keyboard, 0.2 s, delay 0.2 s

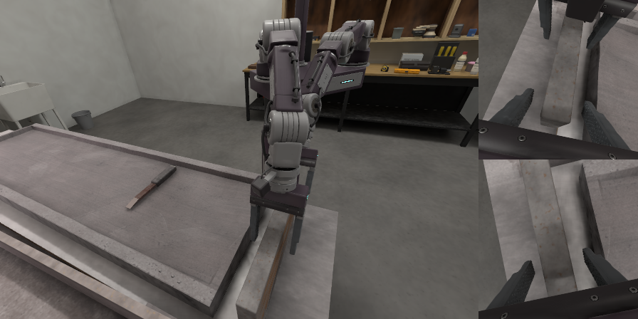R 50 432 305, -10 97 -22, -91 0 41, 80. L 107 430 437, -25 79 -56, -91 0 41, 80. Camera 540, -4 56 83, 100 7 0

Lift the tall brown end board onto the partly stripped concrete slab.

-
